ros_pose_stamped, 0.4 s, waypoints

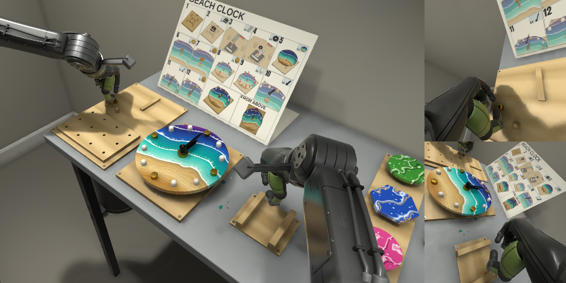R 554 -123 78, 0 1 -100, 52 86 0, 7, tips 18 31 106, 18 63 108, 6 44 74, -10 40 66, -22 39 60. L 469 420 19, -1 1 -100, -65 -76 0, 7, tips 18 -31 106, 18 -63 108, 7 -44 74, -10 -40 66, -22 -40 59. Base. Camera 204 -349 571, 48 56 -68, 79 -61 6
right_pose: {position: {x: 0.5540, y: -0.1232, z: 0.0776}, orientation: {x: -0.269, y: -0.963, z: -0.002, w: 0.002}}
right_gripper: {position: 0.0072}
right_thumb: {thumb_x: 0.0177, thumb_y: 0.0310, thumb_z: 0.1064}
right_index: {index_x: 0.0177, index_y: 0.0630, index_z: 0.1080}
right_middle: {middle_x: 0.0061, middle_y: 0.0436, middle_z: 0.0740}
right_ring: {ring_x: -0.0098, ring_y: 0.0398, ring_z: 0.0659}
right_little: {little_x: -0.0216, little_y: 0.0387, little_z: 0.0596}
left_pose: {position: {x: 0.4687, y: 0.4200, z: 0.0189}, orientation: {x: -0.938, y: 0.346, z: 0.005, w: 0.001}}
left_gripper: {position: 0.0074}
left_thumb: {thumb_x: 0.0175, thumb_y: -0.0309, thumb_z: 0.1064}
left_index: {index_x: 0.0180, index_y: -0.0631, index_z: 0.1079}
left_middle: {middle_x: 0.0065, middle_y: -0.0435, middle_z: 0.0738}
left_ring: {ring_x: -0.0100, ring_y: -0.0403, ring_z: 0.0659}
left_little: {little_x: -0.0216, little_y: -0.0396, little_z: 0.0592}
base: {forward: 0.0000, left: 0.0000, turn_left: 0.000}

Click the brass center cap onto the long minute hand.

right_pose: {position: {x: 0.5540, y: -0.1229, z: 0.0776}, orientation: {x: -0.269, y: -0.963, z: -0.002, w: 0.002}}
right_thumb: {thumb_x: 0.0177, thumb_y: 0.0309, thumb_z: 0.1064}
right_index: {index_x: 0.0174, index_y: 0.0627, index_z: 0.1079}
right_middle: {middle_x: 0.0061, middle_y: 0.0433, middle_z: 0.0745}
right_ring: {ring_x: -0.0098, ring_y: 0.0398, ring_z: 0.0658}
right_little: {little_x: -0.0214, little_y: 0.0387, little_z: 0.0597}
left_pose: {position: {x: 0.4686, y: 0.4197, z: 0.0008}, orientation: {x: -0.938, y: 0.346, z: 0.004, w: 0.001}}
left_gripper: {position: 0.0073}
left_thumb: {thumb_x: 0.0175, thumb_y: -0.0310, thumb_z: 0.1064}
left_middle: {middle_x: 0.0065, middle_y: -0.0436, middle_z: 0.0739}
left_ring: {ring_x: -0.0101, ring_y: -0.0403, ring_z: 0.0655}
left_little: {little_x: -0.0210, little_y: -0.0397, little_z: 0.0587}
